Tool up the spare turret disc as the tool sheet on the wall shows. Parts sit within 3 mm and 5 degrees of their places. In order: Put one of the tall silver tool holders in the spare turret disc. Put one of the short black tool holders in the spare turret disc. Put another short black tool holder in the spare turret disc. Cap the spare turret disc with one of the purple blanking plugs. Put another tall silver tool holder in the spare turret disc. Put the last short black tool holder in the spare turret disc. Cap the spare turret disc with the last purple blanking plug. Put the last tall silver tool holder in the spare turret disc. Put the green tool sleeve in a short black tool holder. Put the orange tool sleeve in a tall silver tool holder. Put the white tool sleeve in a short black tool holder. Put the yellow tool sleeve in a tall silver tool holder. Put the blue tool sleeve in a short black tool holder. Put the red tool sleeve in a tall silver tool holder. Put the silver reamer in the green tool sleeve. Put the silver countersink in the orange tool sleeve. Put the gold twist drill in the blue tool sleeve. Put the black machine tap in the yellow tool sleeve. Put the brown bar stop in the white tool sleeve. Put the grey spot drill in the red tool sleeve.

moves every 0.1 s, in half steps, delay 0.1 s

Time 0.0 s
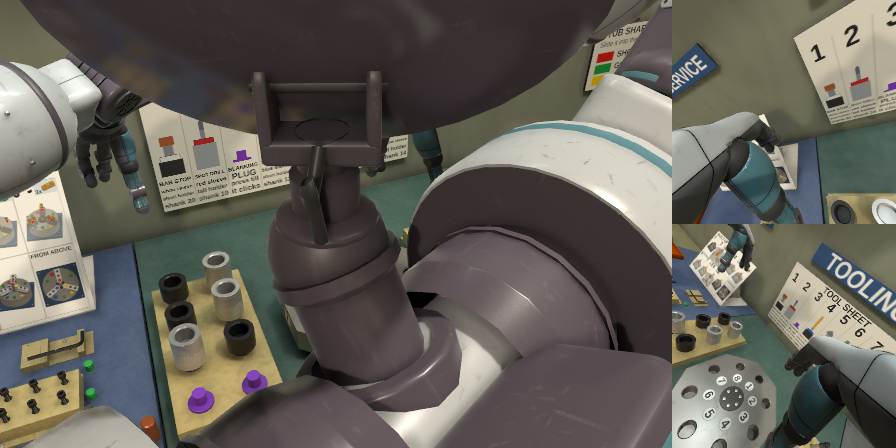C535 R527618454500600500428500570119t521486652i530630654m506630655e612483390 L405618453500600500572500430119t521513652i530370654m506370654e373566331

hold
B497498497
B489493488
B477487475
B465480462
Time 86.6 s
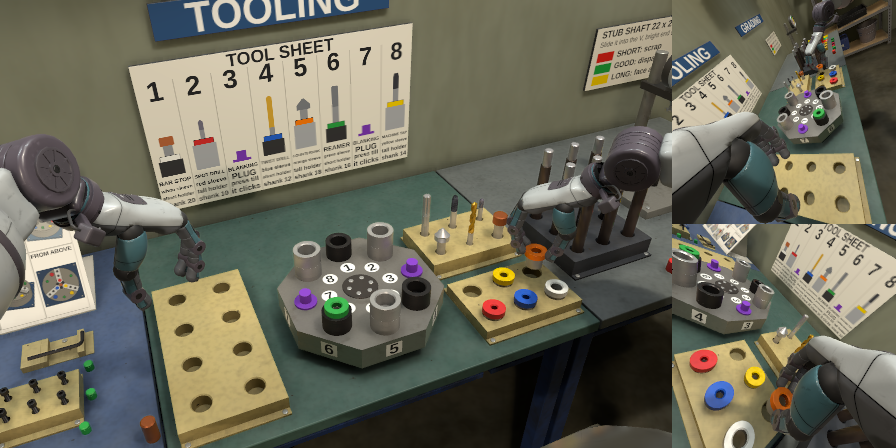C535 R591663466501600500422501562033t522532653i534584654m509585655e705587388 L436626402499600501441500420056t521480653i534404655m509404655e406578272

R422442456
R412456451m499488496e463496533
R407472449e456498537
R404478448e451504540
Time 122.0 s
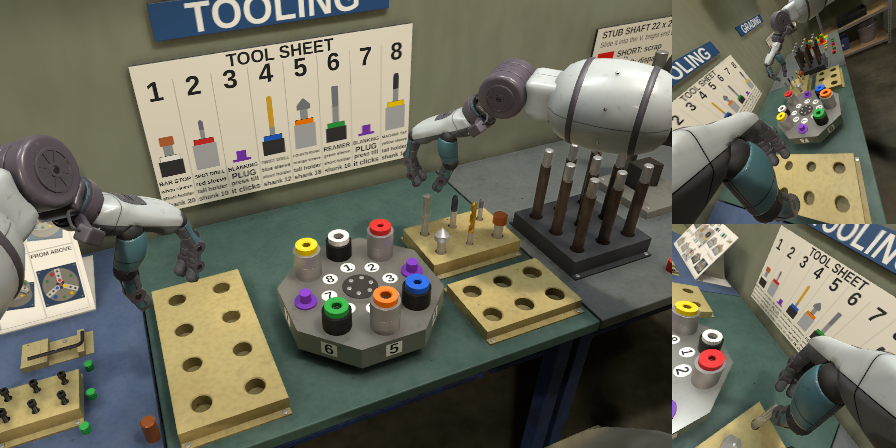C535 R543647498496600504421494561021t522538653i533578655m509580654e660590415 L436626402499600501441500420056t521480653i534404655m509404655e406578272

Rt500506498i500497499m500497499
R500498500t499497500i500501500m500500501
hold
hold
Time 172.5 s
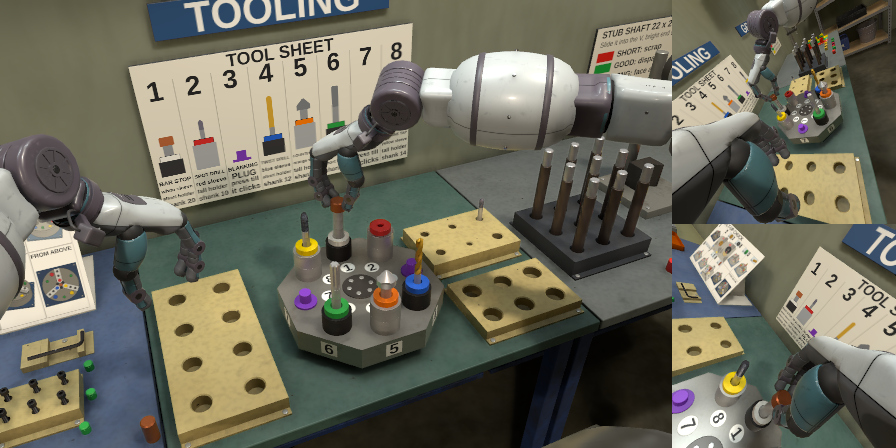C535 R497640474502600500422501562020t522538652i534578654m509578654e627581422 L436627402499600501441500420056t521480653i534404655m509404655e406578272

hold
hold
R500506500
R499514498502500499500
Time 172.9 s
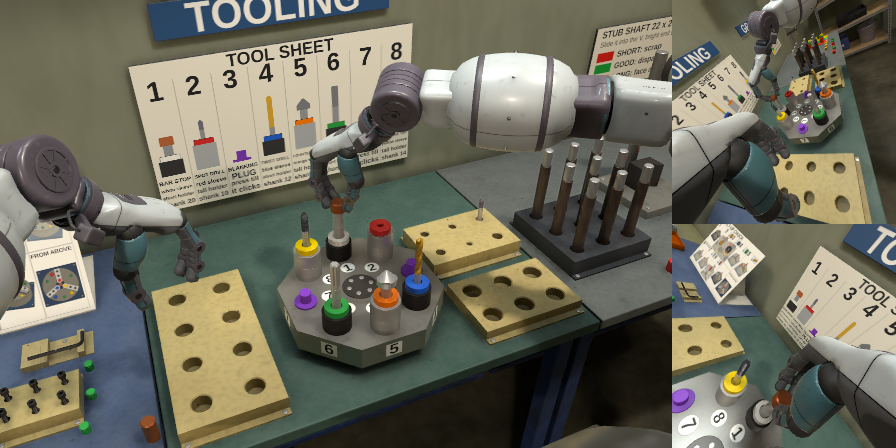C535 R497641473502600500422501562020t522538652i534578654m508578654e627581422 L436626402499600501441500420056t521480653i534404655m509404655e406578272

R499522498503500497500
R499524498
R499524498
R499524498
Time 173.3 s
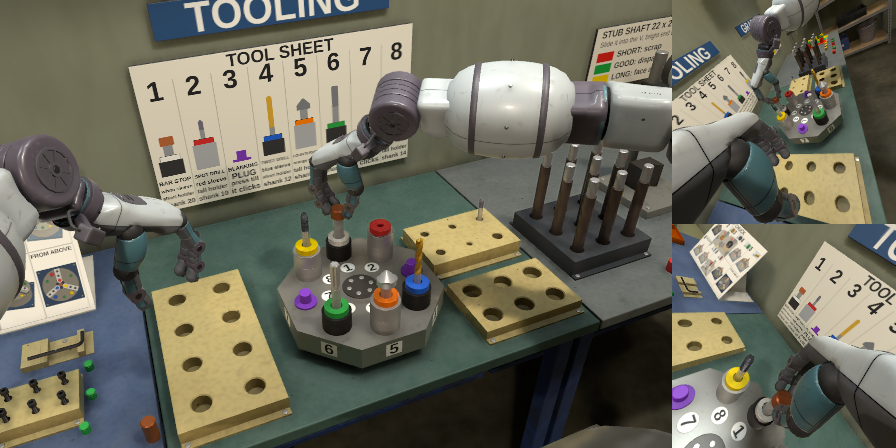C535 R497646473503600501422502562020t522538652i534578654m508578654e626583421 L436627402499600501441500420056t521480653i534404655m509404655e406578272

R500518500
R500514500t502518494i498489496m500491496
R500506500t501506499i499496499m500497499
R501504497t500499500i500501500m500501500
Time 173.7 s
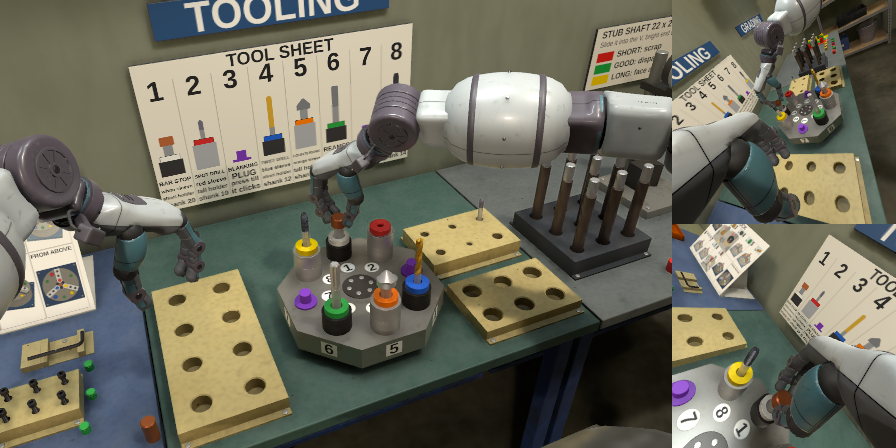C535 R497649473503600501422502562020t522538652i534578654m508578654e626585421 L436626402499600501441500420056t521480653i534404655m509404655e406578272

Re500496500
R500506500i500501500m500501500
Rt500499500m500501500
Rt500497500i500503500m500503500
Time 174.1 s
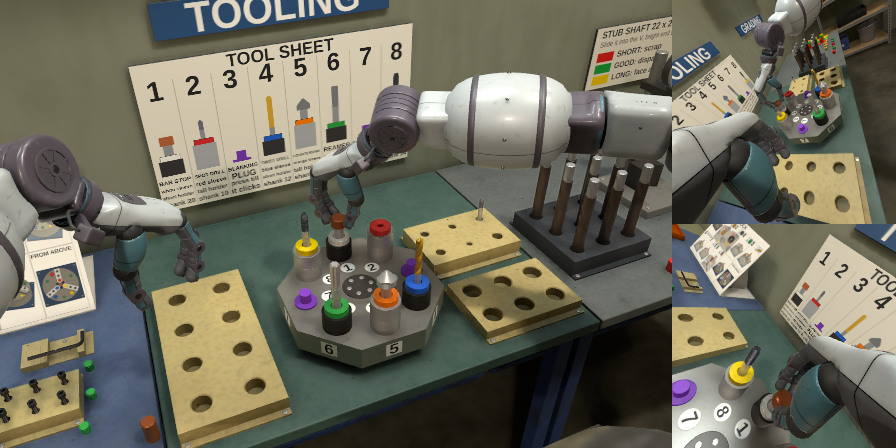C535 R497650473503600501422502562024t522536653i534580655m508580654e626585421 L436626402499600501441500420056t521480653i534404655m509404655e406578272

Rt500496500i500504500m500504500
R500496500t500497500
R500480500t500499500
R503460501
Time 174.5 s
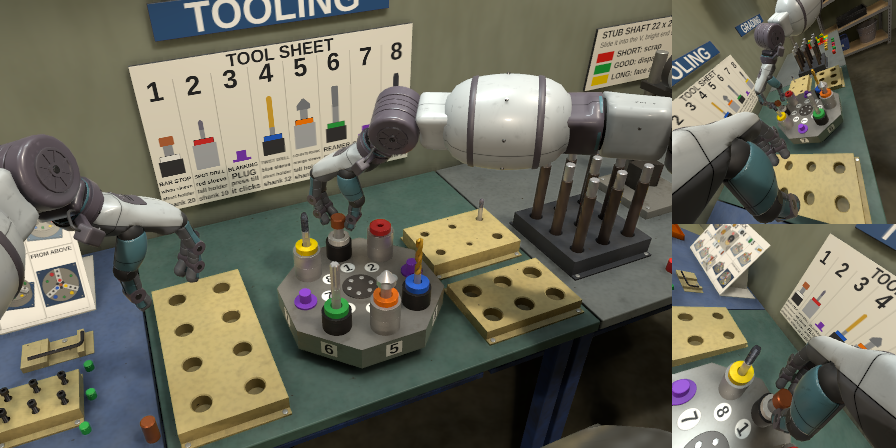C535 R497650473503600501422502562031t521532653i534584655m508584654e626584421 L436626402499600501441500420056t521480653i534404655m509404655e406578272

R523446511t500499500m501501500
R549444523t500500501i500499500m501500500e542472499
R578466537501500502500t500504500i500495500m501496500e563478498
R594492542t500504500e574492494
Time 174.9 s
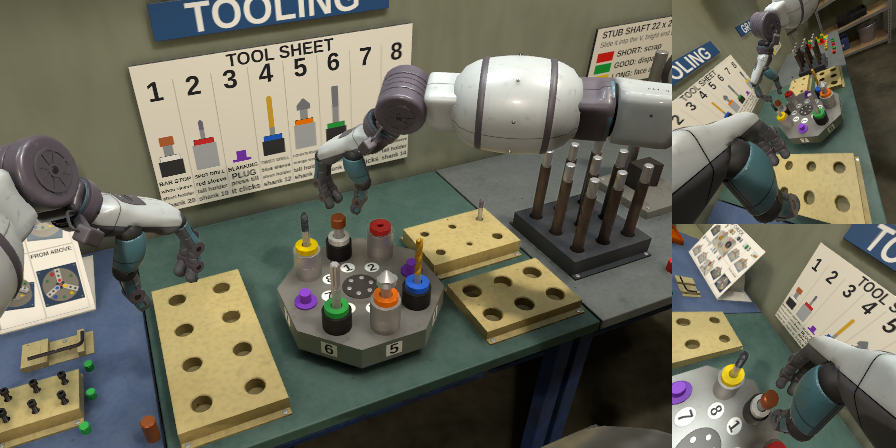C535 R503639476503600502422501562032t521532653i534584655m509584654e634579421 L436627402499600501441500420056t521480653i534404655m509404655e406578272

R605518547t500505500i500495500m500495500e579512488
R602520550501500502500m500496500e575514485
R601524548501500502500t500501500i499498500m500499500e571512484
R603524547501500502500t501508498i499495499m500496499e572514480
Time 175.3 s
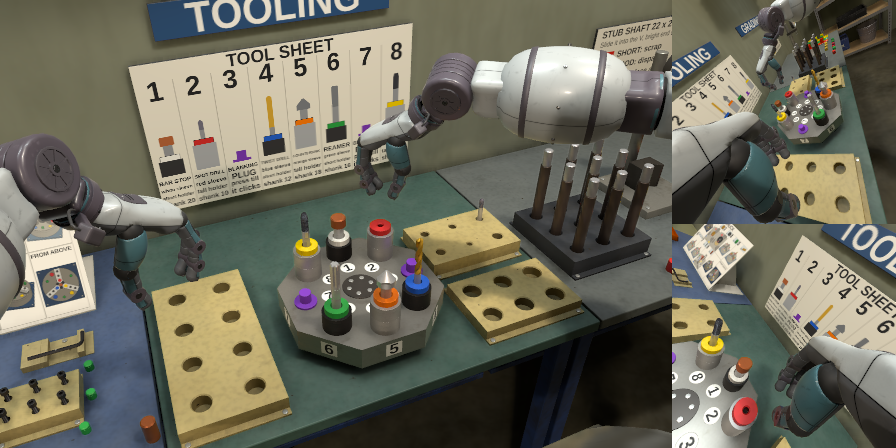C535 R524642486501600502421500562020t522537653i534578655m509578654e649581419 L436626402499600501441500420056t521480653i534404655m509404655e406578272

R603522547501500502500t500501500i500499500m500499500e565514480
R603522547501500504500t500505499i500497499m500497499e563514479
R602526546t499497501i500502500m500501501e555512482
R601522548e552514479
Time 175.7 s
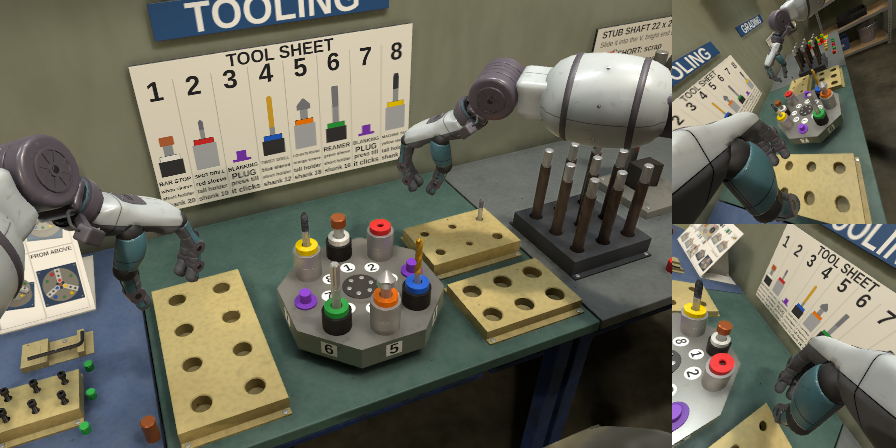C535 R545646496499600503421498562014t522541652i533575654m509576654e662584415 L436627402499600501441500420056t521480653i534404655m509404655e406578272

R601524548501502502500e546514481
R601524548t500499500e544512480
R598528545501500502500e536514482
R590532541e525518487
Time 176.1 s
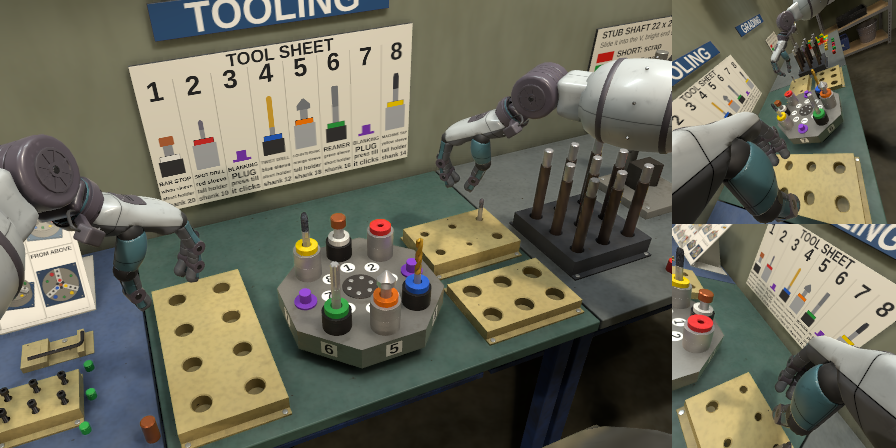C535 R565651506498600503422496562018t521539653i533577654m509577655e671587411 L436626402499600501441500420056t521480653i534404655m509404655e406578272

R562534528e516516490
R528534513
R505524502
hold
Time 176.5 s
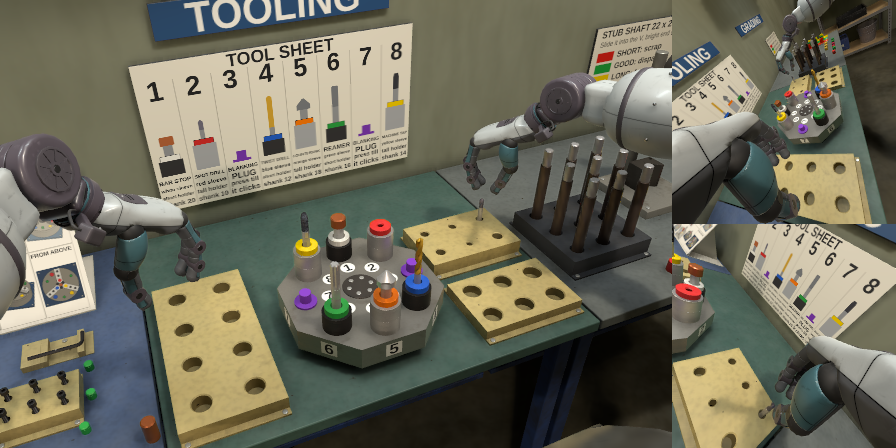C535 R576658511497600503421496562018t521539653i533577654m509577655e673590410 L436626402499600501441500420056t521480653i534404655m509404655e406578272

hold
hold
R497526499
R495550498t500501500i500499500m500498500
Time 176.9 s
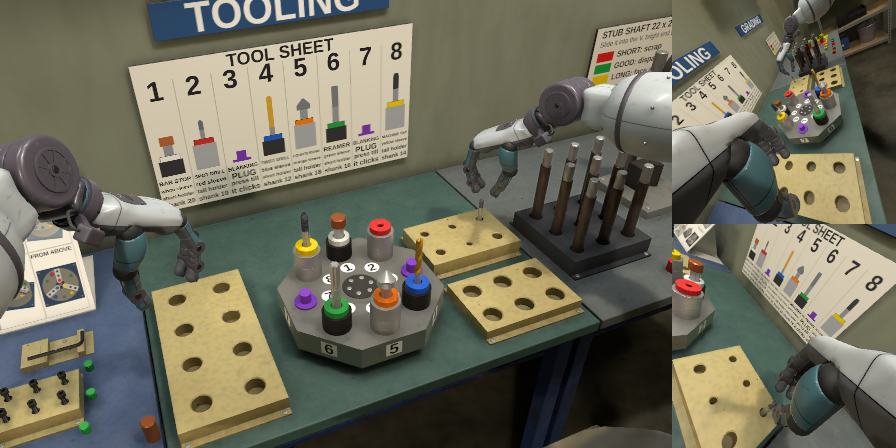C535 R576659511497600503421496562018t521539653i533577654m509577655e673591410 L436626402499600501441500420056t521480653i534404655m509404655e406578272

R495560498t500504500i500496500m500494499
R498544501m500494499
R502530499t500504500i500496500m500495500
R502516499t500504500i500496500m500496500
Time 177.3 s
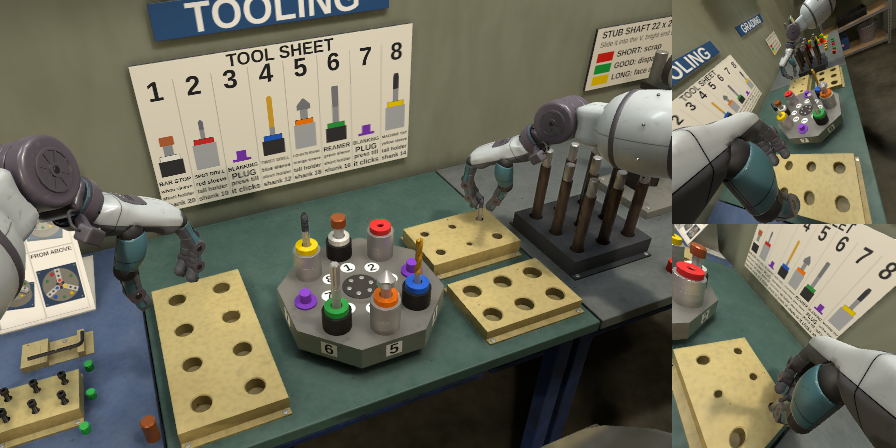C535 R575670511498600503421496562010t521542653i533574654m509571654e671596409 L436627402499600500441500420056t521480653i534404655m509404655e406578272

R500508500i500496500m500496500
Rt500504500i500496500m500495500
Rt500504500i500496500
Rt500504500i500495500
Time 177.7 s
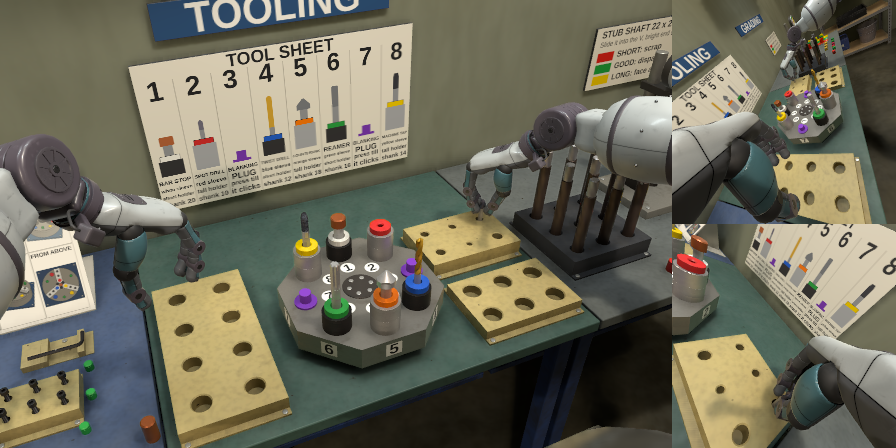C535 R575671511497600503421496562001t522546653i534569655m509566654e671596409 L436626402499600501441500420056t521480653i534404655m509404655e406578272

Rt500501500i500499500
Rt500504499i499499499m499498499
Rt500504498
Rt500506498i499497499m500496499
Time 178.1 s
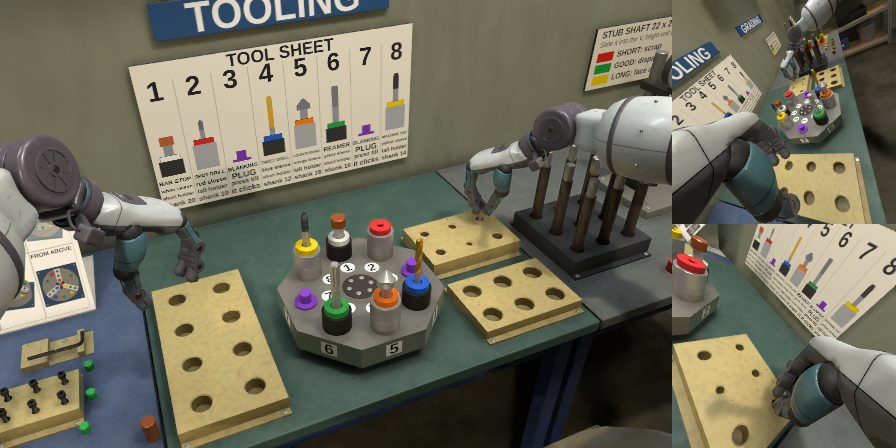C535 R575671511497600503421496562000t522547653i533568655m509565654e671596409 L436626402499600501441500420056t521480653i534404655m509404655e406578272

hold
R500496500i500496499e502494499
R500492500e504490499
R500490500e504490499
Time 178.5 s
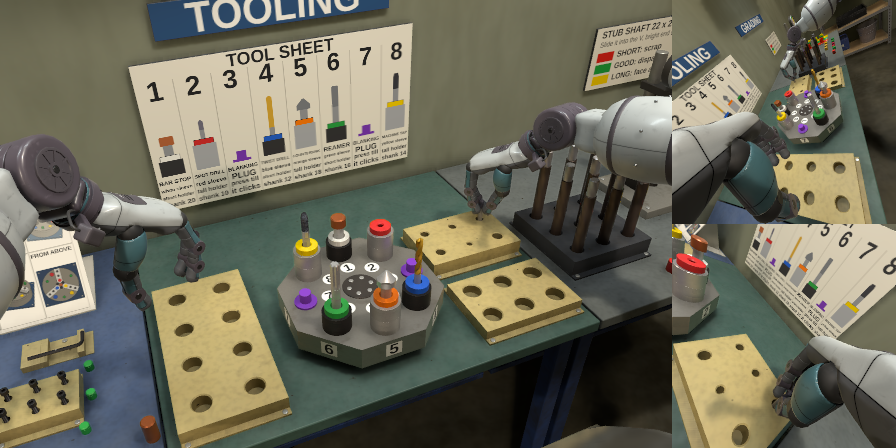C535 R575671511497600503421496562000t521549653i534567655m509563654e671595410 L436626402499600501441500420056t521480653i534404655m509404655e406578272

R502490499
R500488500
R500486500
R500486500
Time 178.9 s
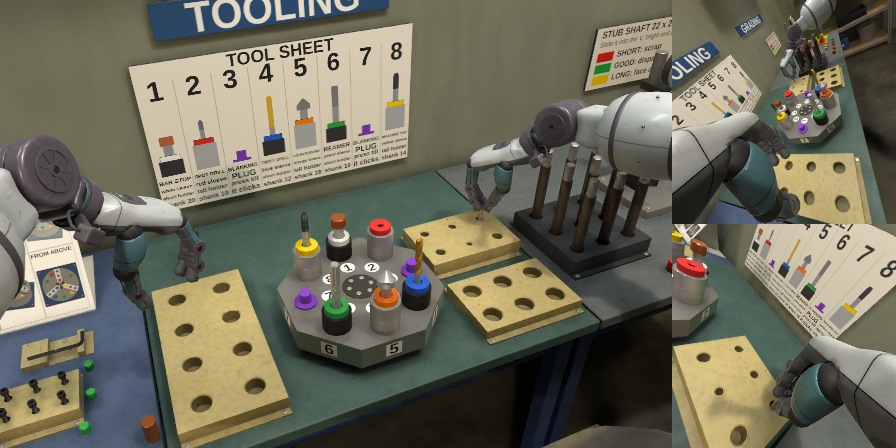C535 R575669511497600503421496562000t521549653i534567655m509563654e671594410 L436626402499600501441500420056t521480653i534404655m509404655e406578272

R500486500
R500486500
R500484500
R500478500
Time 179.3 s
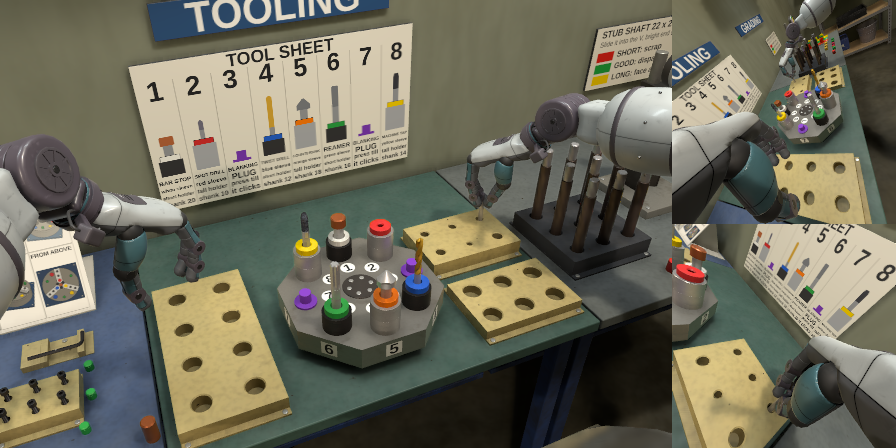C535 R576666511497600503422496562000t521549653i534567655m509563654e672593410 L436626402499600501441500420056t521480653i534404655m509404655e406578272

R497470499
R494450496
R486430490e509466501
R464420477e502460506
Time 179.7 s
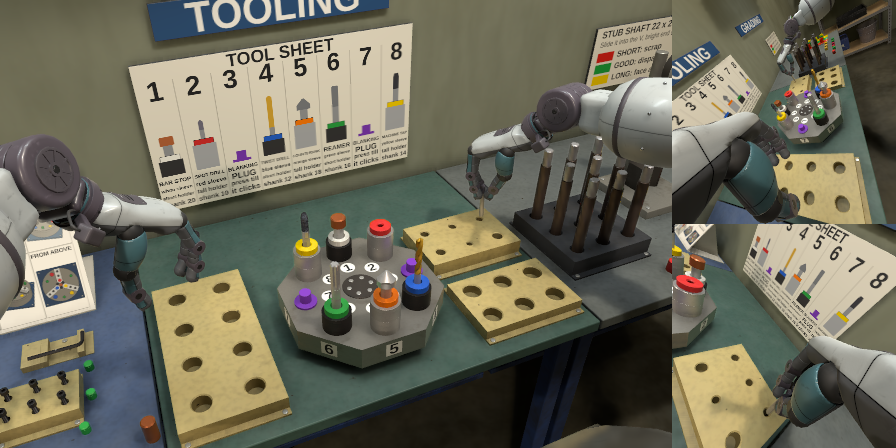C535 R575658510497600503422496562000t521549653i534567655m509563654e673589410 L436627402499600500441500420056t521480653i534404655m509404655e406578272

R439424461500500500500e498464505
R419440449e488474509
R411456443e479480512
R408468442e471482515
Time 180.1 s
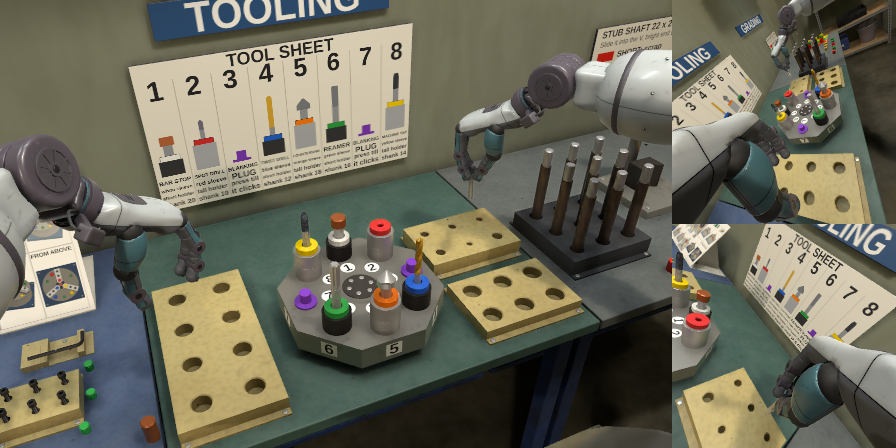C535 R562644502497600504422496562000t521549653i534567655m509563654e671583411 L436627402499600500441500420056t521480653i534404655m509404655e406578272

R408470440e471486513
R410474440e465488515
R405472439e458486518
R408472440e454484519
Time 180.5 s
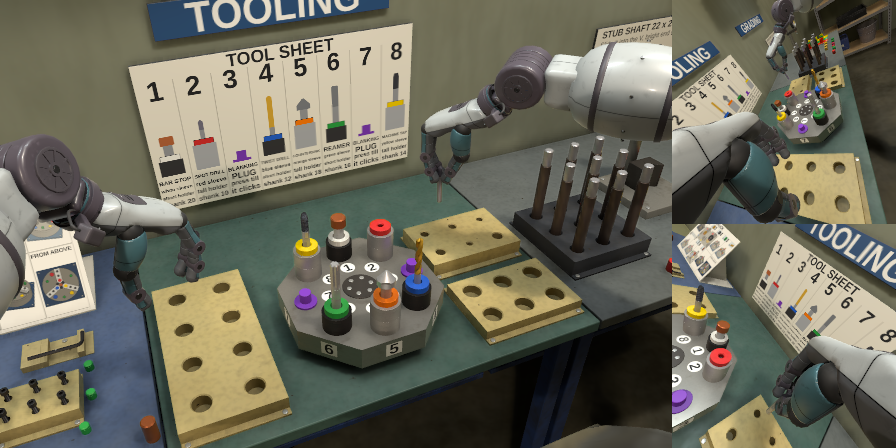C535 R543637490498600504422496562000t521549653i534567655m509563654e664580415 L436626402499600500441500420056t521480653i534404655m509404655e406578272

R408474440e451488518
R413474444e451490516
R419480449e452492514
R435492458e459496511
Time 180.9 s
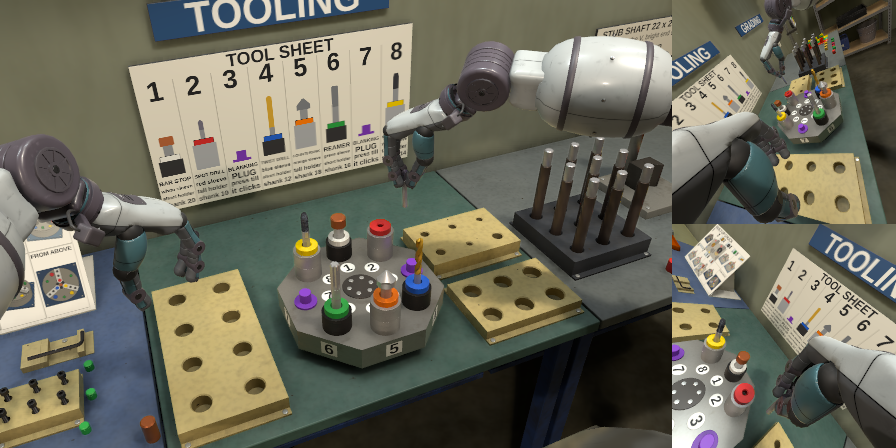C535 R525632477498600504422496562000t521549653i534567655m509563654e653578418 L436626402499600501441500420056t521480653i534404655m509404655e406578272

R455504470e470504507
R477516485e486508503
R492522495e496508501
R502522499
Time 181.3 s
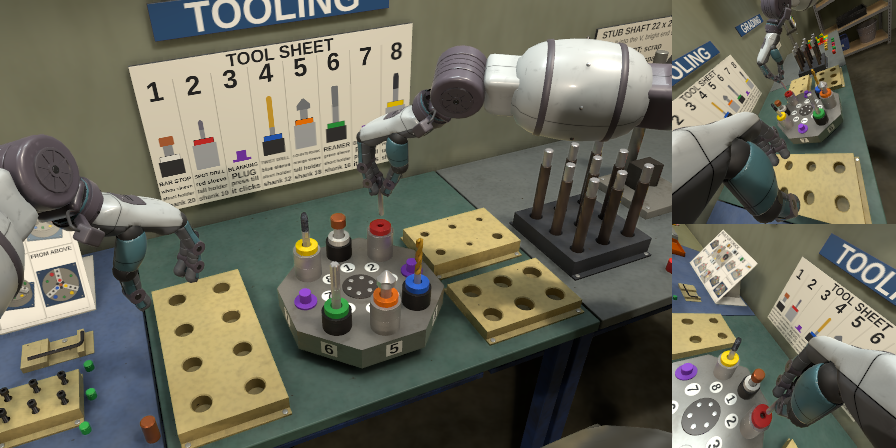C535 R517634472498600504422496562000t521549653i534567655m509563654e649579419 L436627402499600501441500420056t521480653i534404655m509404655e406578272

R501512502
R500504500
hold
hold
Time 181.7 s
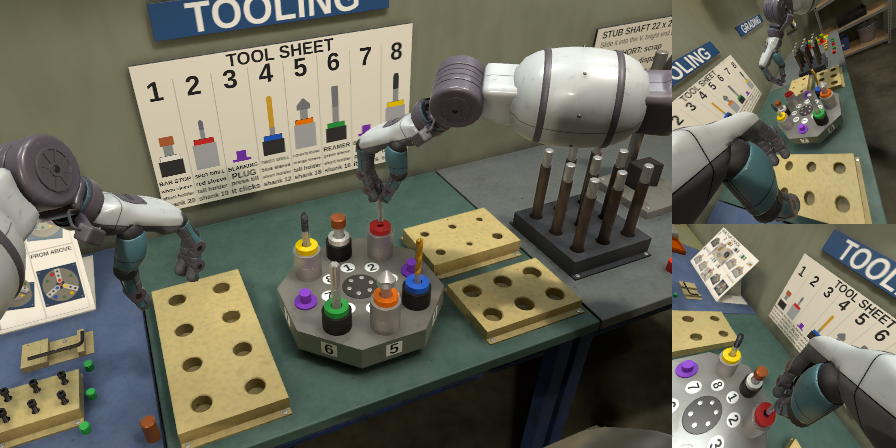C535 R517636472498600504422496562000t521549653i534567655m509563654e649579419 L436626402499600501441500420056t521480653i534404655m509404655e406579272

hold
R501504502
R501506504
R500506504
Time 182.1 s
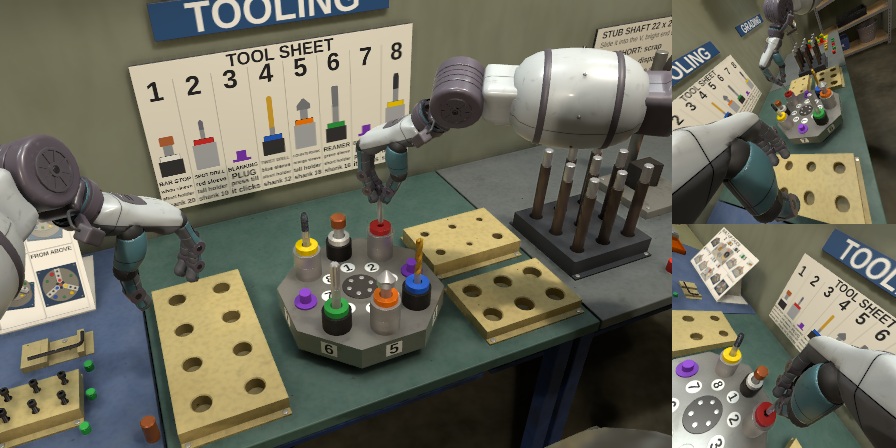C535 R517637472498600504422496562000t521549653i534567655m509563654e649580419 L436626402499600501441500420056t521480653i534404655m509404655e406579272

R499504503
R498506501
R500508500
R501510502
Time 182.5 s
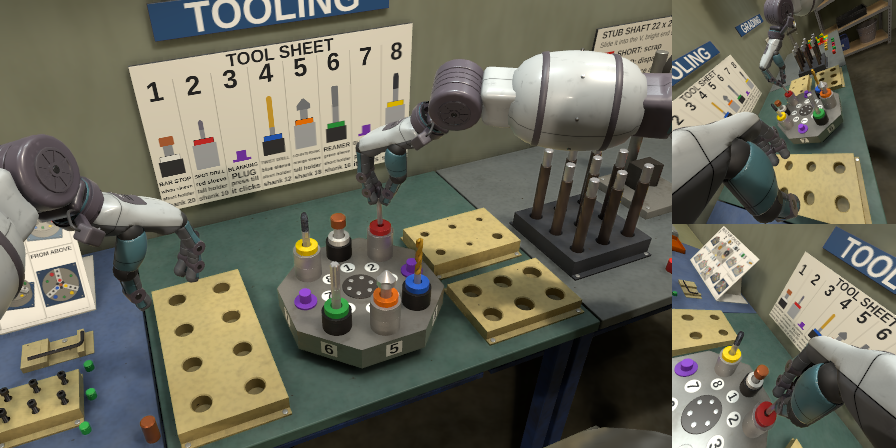C535 R517638473498600504422496562000t521549653i534567655m509563654e649581419 L436626402499600501441500420056t521480653i534404655m509404655e406579272

R501508502
R500506500
R500506500
hold
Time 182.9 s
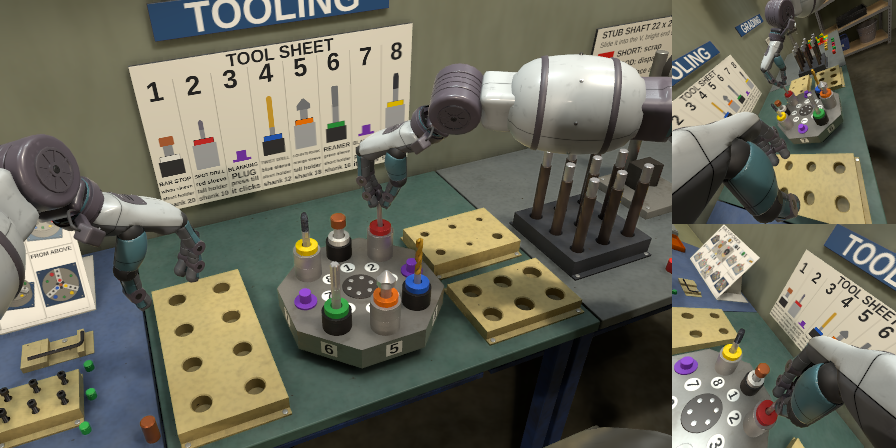C535 R517640473498600504422496562000t521549653i534567655m509563654e649581419 L436626402499600501441500420056t521480653i534404655m509404655e406579272

hold
hold
R504506499501500504500
R506514498501500508500
R508522497502500510500
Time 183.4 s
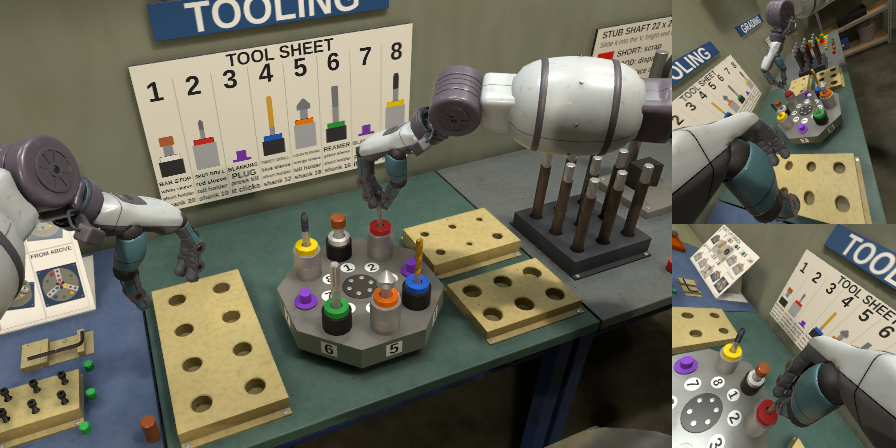C535 R517641473496600504422494562000t521549653i534567655m509563654e651583418 L436627402499600501441500420056t521480653i534404655m509404655e406579272

R506524498501500508500
R504526499
R500524500501500502500
R500520500
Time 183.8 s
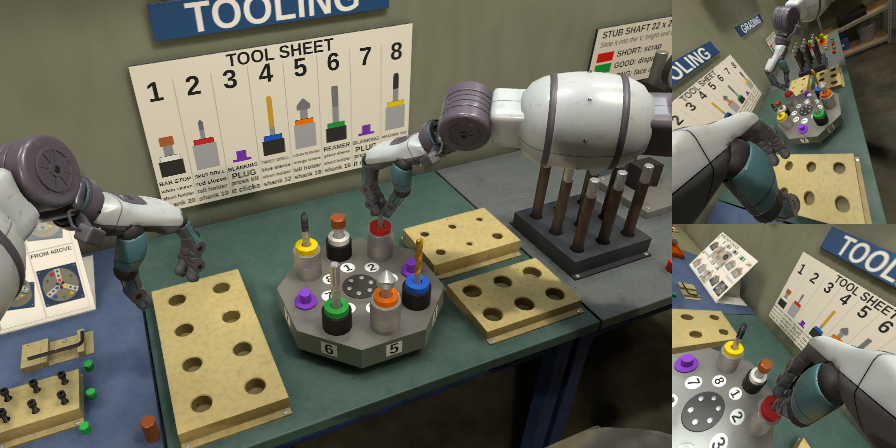C535 R518646472491600504422490562000t521549653i534567655m509563654e653587417 L436626402499600501441500420056t521480653i534404655m509404655e406579272

R500514500
R500508500t500501500i499500500m500503500
R500506500t500495500i500506500m500510500
Rt500490501i501511501m500512501e500494500
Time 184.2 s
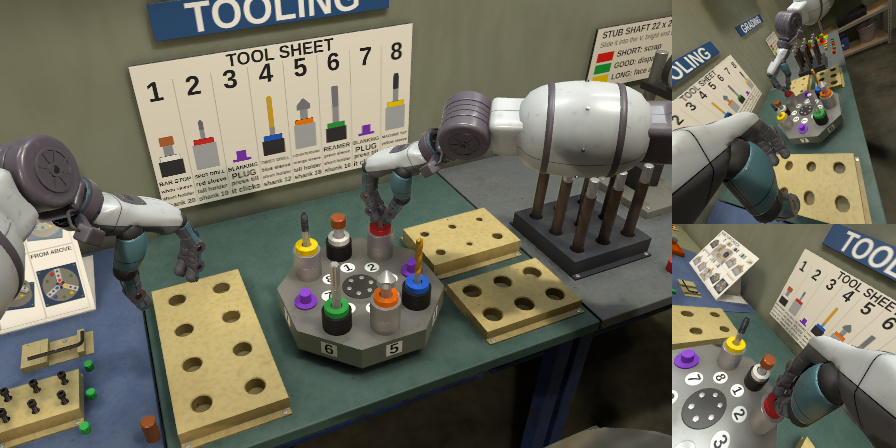C535 R518648472491599505422490562000t521549653i534568655m509564654e653588417 L436626402499600501441500420056t521480653i534404655m509404655e406579272

Ri500509500m500513501
Rt500494500
Ri499501500m500503500
hold
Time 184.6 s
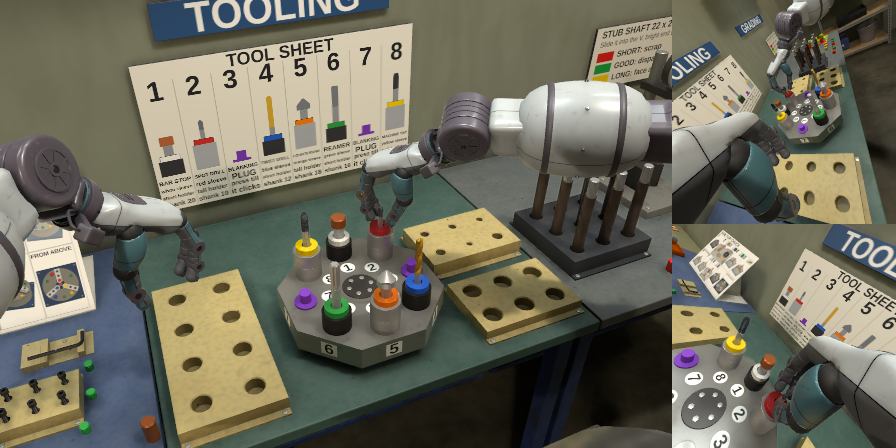C535 R518649472491599505422490562019t521539653i534578655m509578655e653587417 L436627402499600501441500420056t521480653i534404655m509404655e406578272

R500498500i500499500m500499500
R500484500
R500466500t500499501i500501500m500501500
R502440499t500497501i500503500m500503500
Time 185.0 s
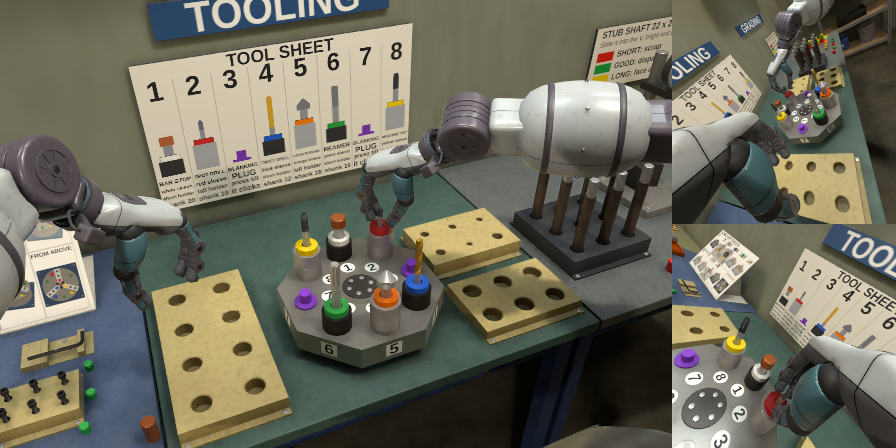C535 R518647472491599505422490562019t521539653i534577655m509577655e653586417 L436627402499600501441500420056t521480653i534404655m509404655e406578272

R504422499t500499500i500501500m500501500e507462502
R531424491t500497500i500503500m500503500e532460495
R563438479t500500499i500499500m500499500e564468483
R588458472t500497500i500503500m500503500e586478473
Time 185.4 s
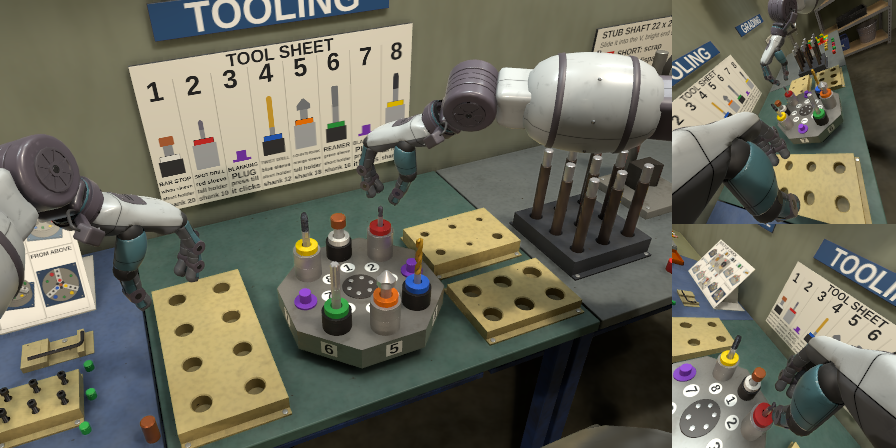C535 R522632471491599505422490562024t521536653i534580655m509580655e660579416 L435627402499600501441500420056t521480653i534404655m509404655e406578272

R594462472t501500500i500500499m500500499
R590478473t500496500i500504500m500504500
R581490477t500499500i500501500m500501500
R553492483t500496500i500504500m500504500
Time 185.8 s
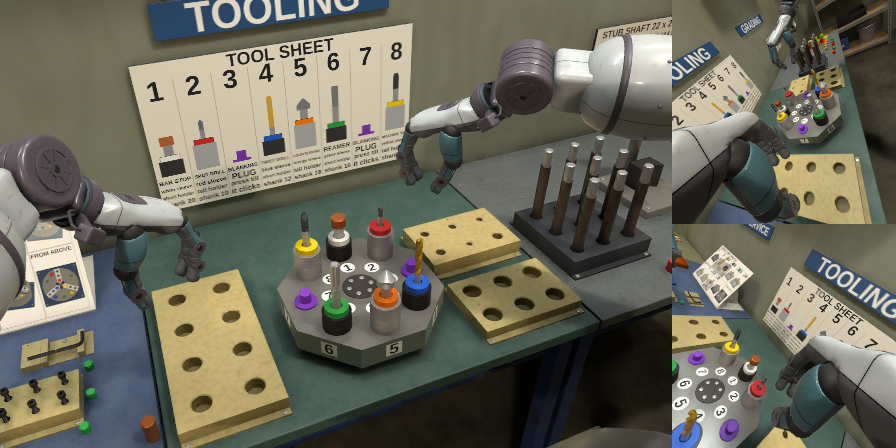C535 R540626466491599505422489562028t521534653i534582655m509582654e677577409 L436626402499600501441500420056t521480653i534404655m509404655e406579272

R523484494t500494500i500506500m500506500
R502484499t500491500i500509500m500509500
Rt500493500i500507500m500507500
hold
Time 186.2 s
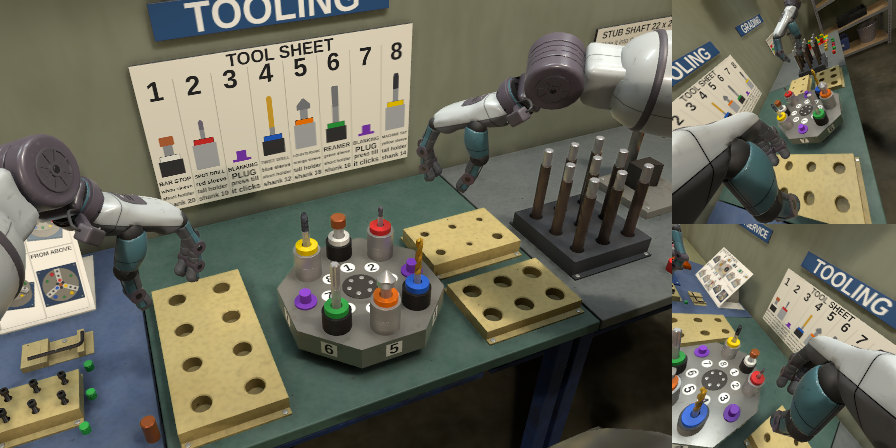C535 R545623464491599505422490562043t521526653i534590655m509590654e680576408 L436626402499600501441500420056t521480653i534404655m509404655e406579272

hold
hold
hold
hold
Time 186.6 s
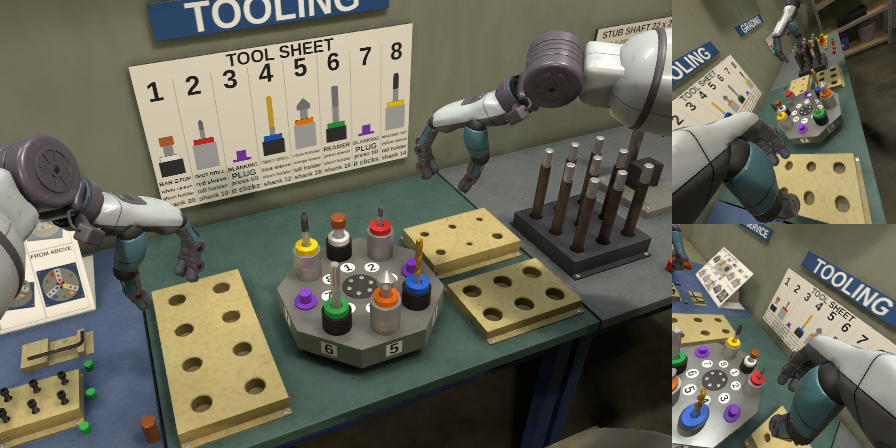C535 R545623464491599505422490562048t521524653i534592655m509592654e680576408 L436626402499600501441500420056t521480653i534404655m509404655e406579272

hold
hold
hold
hold
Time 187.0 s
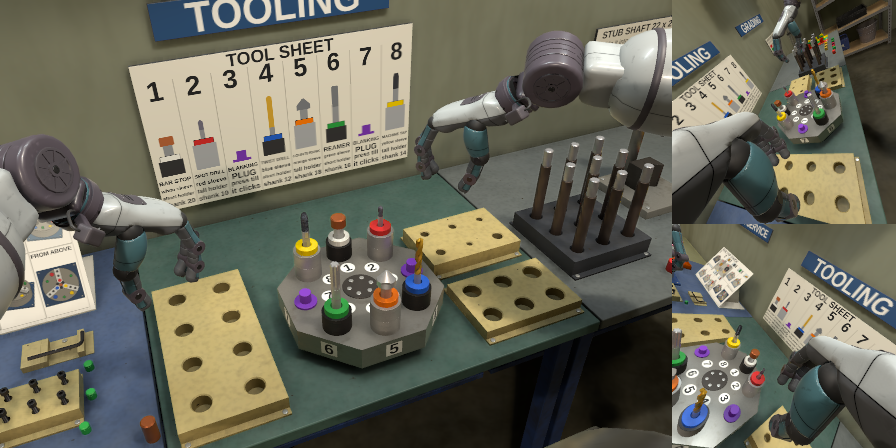C535 R545623464491599505422490562048t521524653i534592655m509592654e680576408 L436626402499600501441500420056t521480653i534404655m509404655e406579272

hold
hold
hold
hold
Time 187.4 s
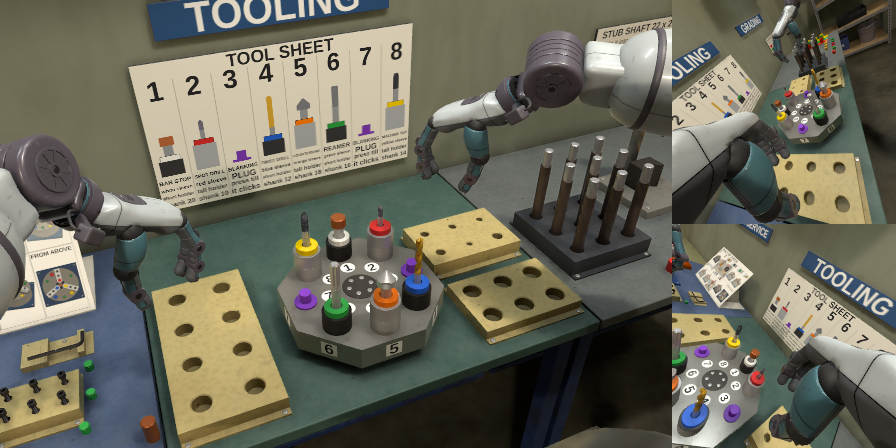C535 R545623464491599505422490562048t521524653i534592655m509592654e680576408 L436626402499600501441500420056t521480653i534404655m509404655e406579272

done
